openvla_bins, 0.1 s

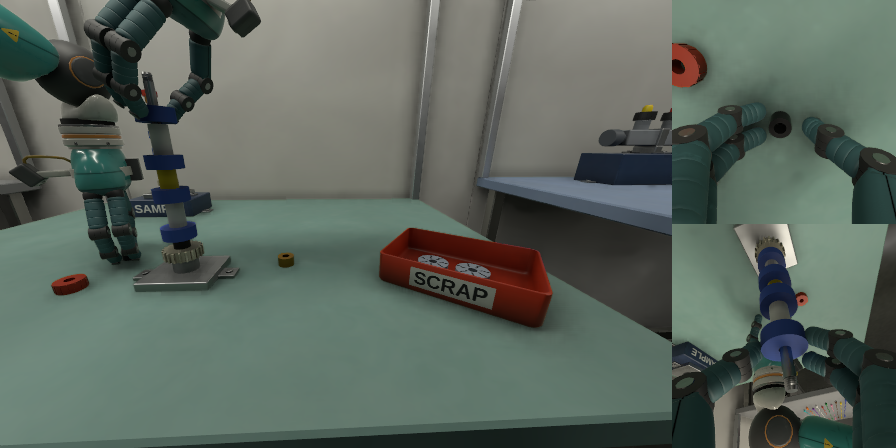R -201 -133 267, -48 83 28, -22 20 -96, 31, tips 0 -25 145, 12 24 146, -12 23 146. L -327 36 378, 1 95 32, -50 -27 82, 29, tips 0 24 146, 12 -23 147, -12 -22 147. Base. Head -19 18. Camera 168, 0 -95 -30

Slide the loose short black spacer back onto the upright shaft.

128 128 128 129 128 128 32 128 128 128 128 128 128 128 128 128 128 128 128 128 128 128 60 128 128 128 128 128 128 128 128 128 128 128 128 128 128
